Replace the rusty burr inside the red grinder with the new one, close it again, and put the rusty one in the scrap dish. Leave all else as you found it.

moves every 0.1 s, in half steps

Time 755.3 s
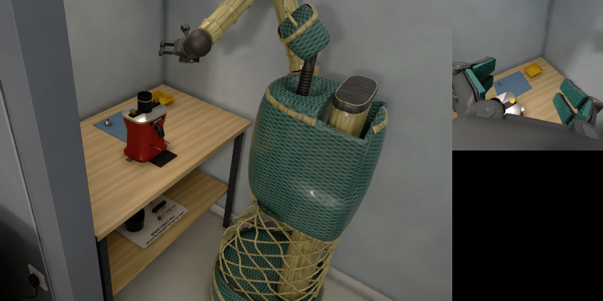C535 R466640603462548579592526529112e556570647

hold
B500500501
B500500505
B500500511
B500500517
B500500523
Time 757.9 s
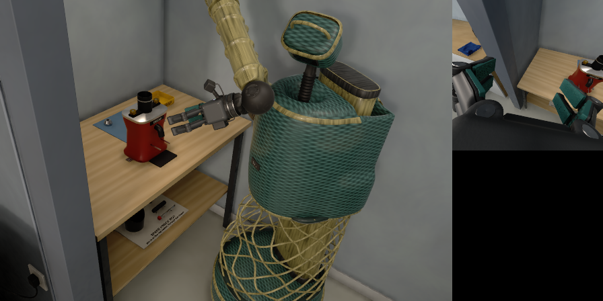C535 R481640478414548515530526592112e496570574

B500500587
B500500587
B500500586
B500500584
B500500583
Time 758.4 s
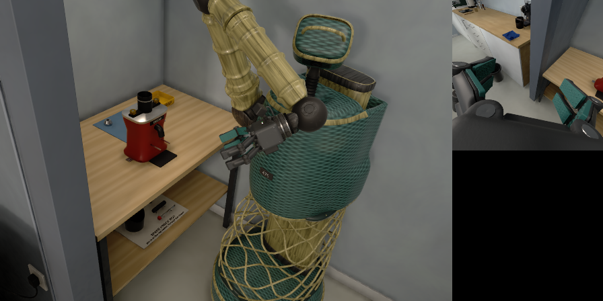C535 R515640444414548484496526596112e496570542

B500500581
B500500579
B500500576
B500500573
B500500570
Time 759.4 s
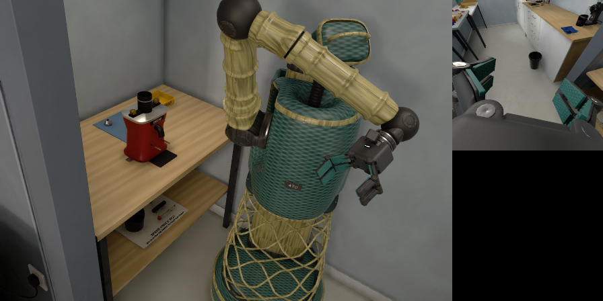C535 R581640419434548443449526582112e515570495

B500500544
R497500500 B500500540
B500500535
B500500530
B500500524
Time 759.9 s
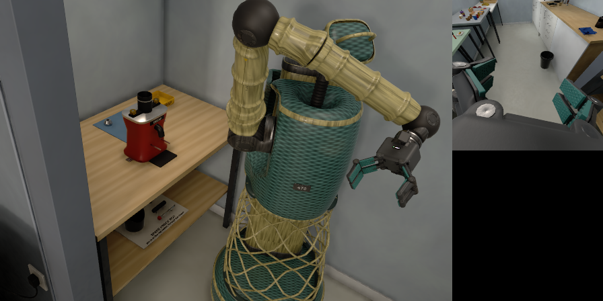C535 R600640419443548434437526573112e524570484

B500500518
R497498500 B500500513
B500500508
B501500503
B506500500
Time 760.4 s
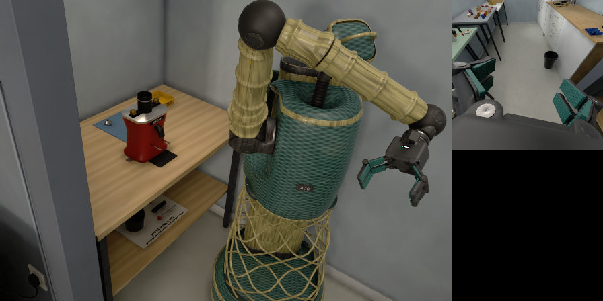C535 R606640419446548431434526571112e527570481

B514500499
B523500499
B532500500
B540500500
B546500500
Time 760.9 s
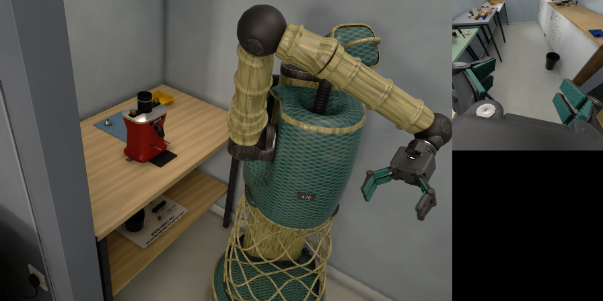C535 R605639405446548431434527570112e526570467

B553500500
B559500500
B563500500
B566500500
B570500500
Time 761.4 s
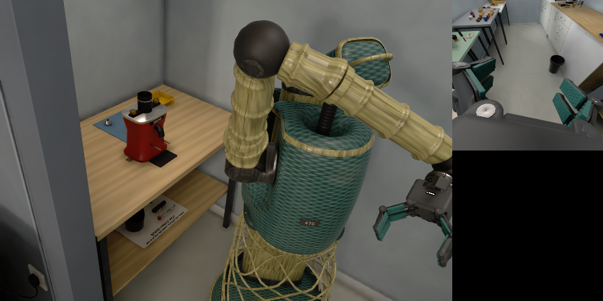C535 R602640374446548431434526571112e523570436

B571500500
B572500500
B571500500
B569500500
B566500500
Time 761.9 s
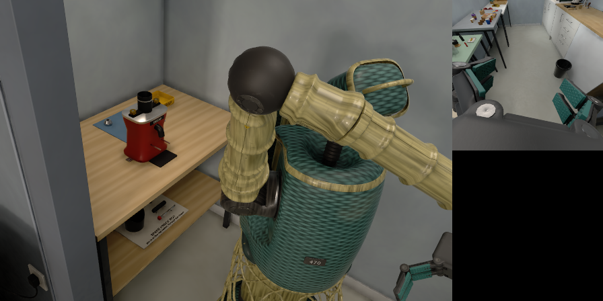C535 R599640335446548431434526571112e520570398

B562500500
B557500500
B552500500
B545500500
B538500500
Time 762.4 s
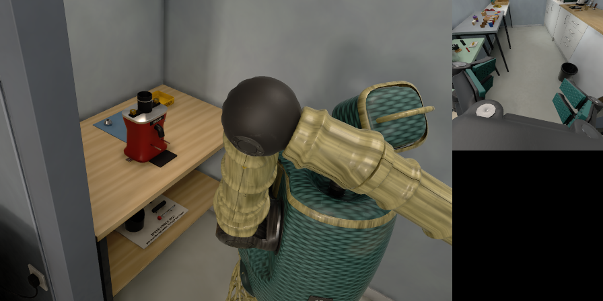C535 R597640306445548431434526571112e518570369

B530500500
B521500500
B513500501
B505500500
B500500496
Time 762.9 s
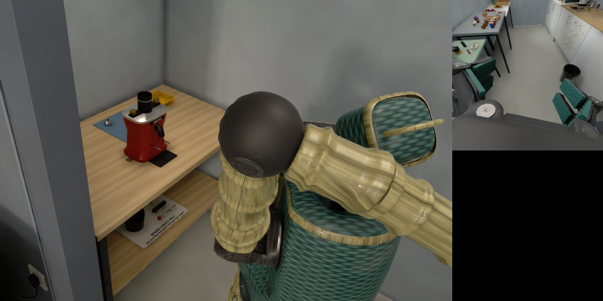C535 R596640296446548431434526571112e517570358

R500500503 B499500490
B500500484
B500500478
B500500473
R499498502 B499500467
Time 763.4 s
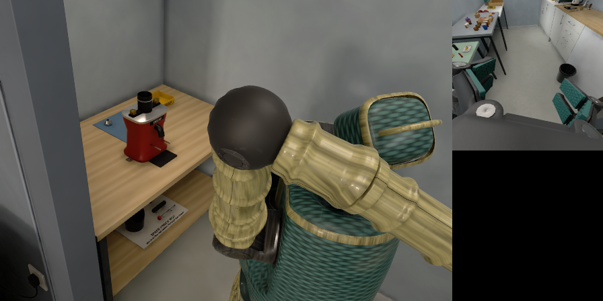C535 R587640295441548435439526575112e512570363

B499500461
B500500455
B500500451
B500500446
R499500502 B500500441
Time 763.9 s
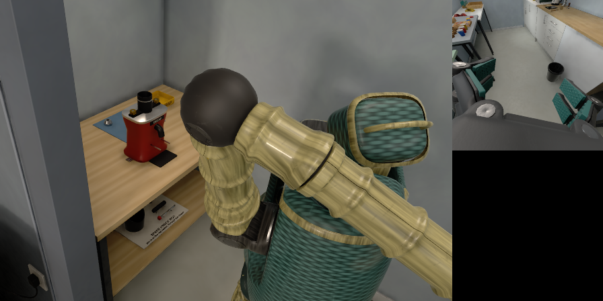C535 R566640297432548444451526583112e502570376

B500500437
B500500433
B500500429
B500500425
B500500423
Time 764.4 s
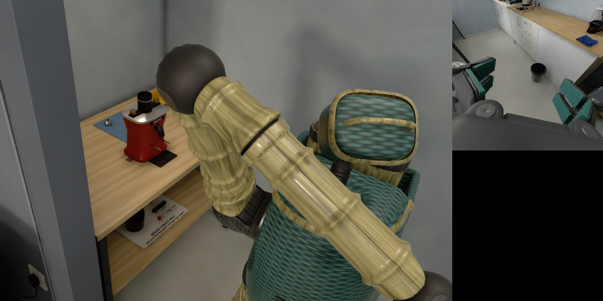C535 R533640305421548463473526593112e490570399

B500500420
B500500418
B500500416
B500500415
B500500414
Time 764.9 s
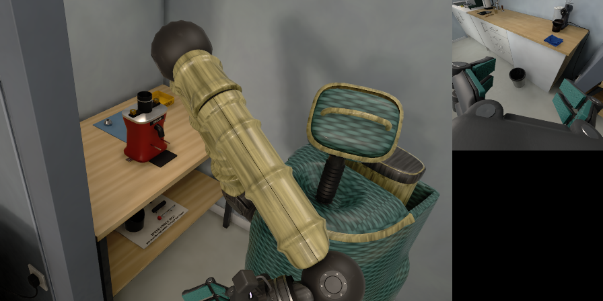C535 R494640329413548491505526596112e484570429

B500500413
B500500413
B500500414
R502498501 B500500415
B500500416
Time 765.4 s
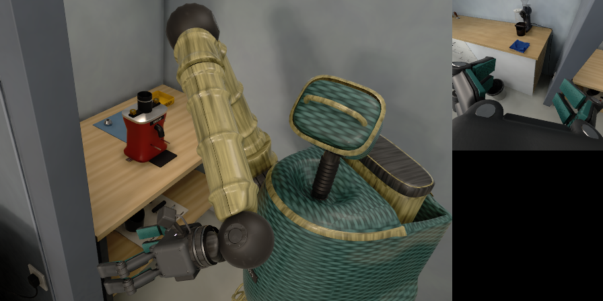C535 R466640363415548520535526590112e488570461

B500500417
R500500500 B500500419
B500500421
B500500424
R501500498 B500500428
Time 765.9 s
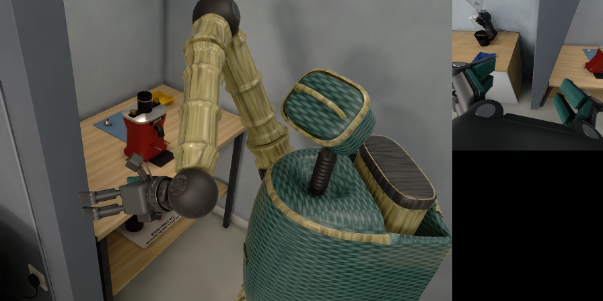C535 R450640401424548544560526575112e501570488

B500500431
B500500435
B500500439
B500500444
B500500449
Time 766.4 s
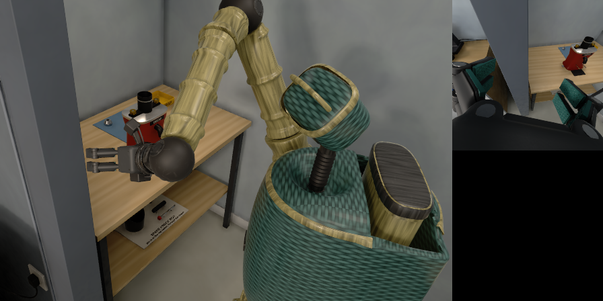C535 R447640434437548561577526559112e517570506

B500500454
R500500497 B500500458
B500500464
B500500470
B500500476
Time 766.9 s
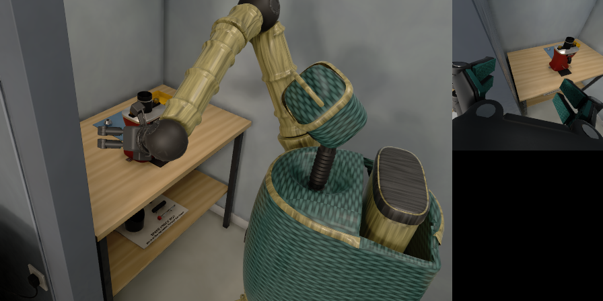C535 R448640452446548569584526548112e528570515

B500500482
R500500497 B500500488
B500500494
hold
hold
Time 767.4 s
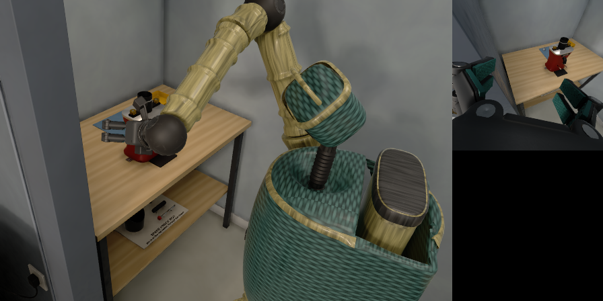C535 R449640459449548572586526543112e531570517

R499504529494504505500
R498510560486510509500
R499516593479514515500
R497520609476518520500
R496520618473520520500e531530614
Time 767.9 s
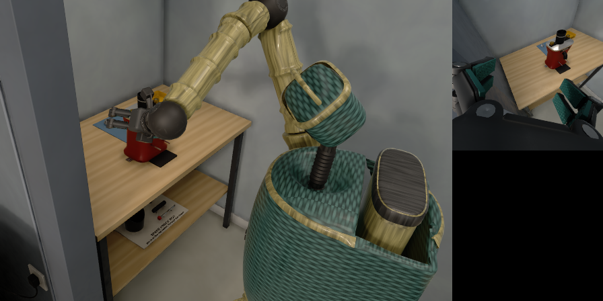C535 R449642473450552570586538533112e536572533

R493520621471520519500e535538619
R491522625470522518500e537546619
R489520623468524514500
R483516621466524510500
R479518621464524506500
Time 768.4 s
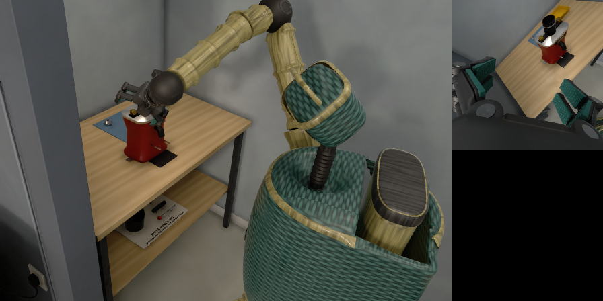C535 R447648506455563563582557501112e546585564

R477518624462524505500
R473514622460526501500
R470512619461526496500e522570578
R465512616460528493500e513568567
R463514616458528489500e504562555
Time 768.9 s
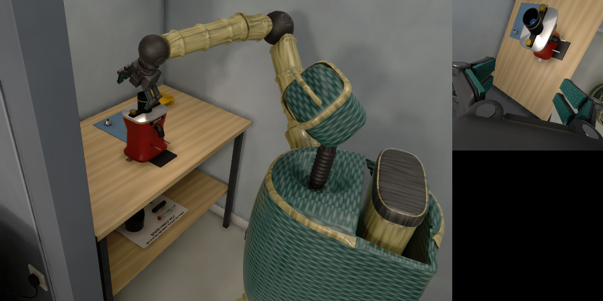C535 R439652542470585543577548458112e554603587

R463514616459528488500e498554543
R464516615461530486500e488550533
R465522613460534483500
R468534598463534483500
R475546578467534484500
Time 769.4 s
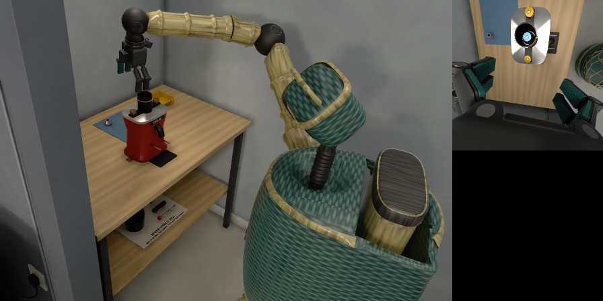C535 R429658573492599512563514424112e549617595

R485554541478528486500
R495552511487520491500
R501532496495510496500
hold
hold
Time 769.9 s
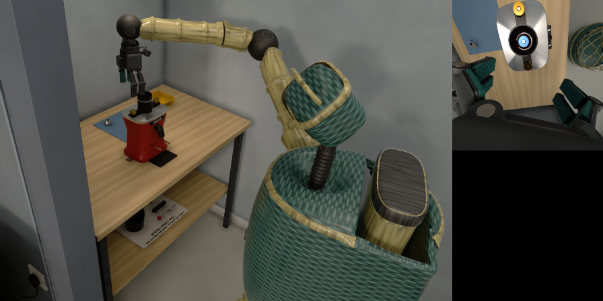C535 R427668578500600500551500414112e546622597

hold
R498500499500500500460
R500500497500500500460
R500498497500500500460
R500498497500500500460
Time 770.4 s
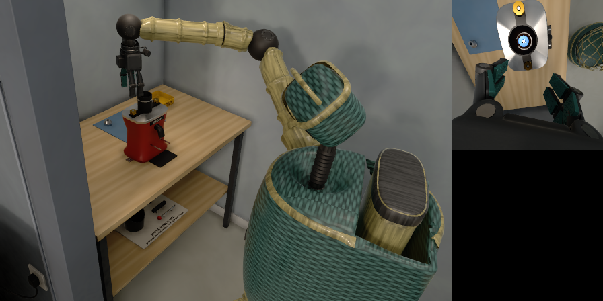C535 R427668578500600500551500414070e545622597

R500498500500500500463
hold
hold
hold
R500504497
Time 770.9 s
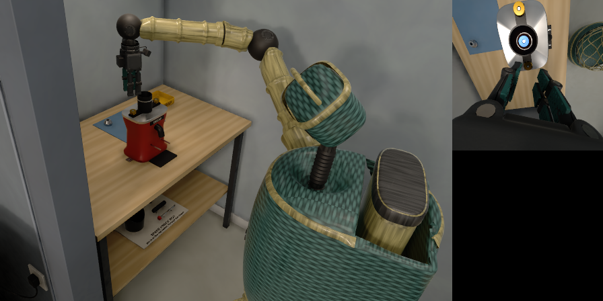C535 R427668578500600500551500414033e545622597

R501524496
R501548496
R500566497e500530517
R501572498
R501564498
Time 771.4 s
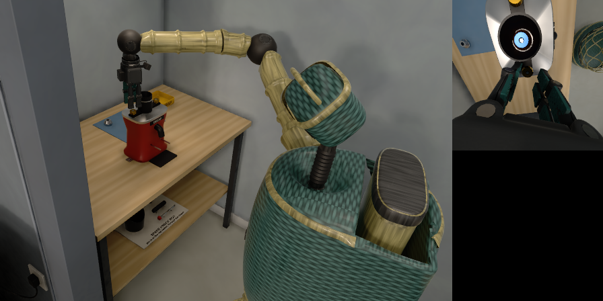C535 R427683578500600500551500414033e545627600

R501550498
R500532497
R501522498500500500482
hold
R500502500
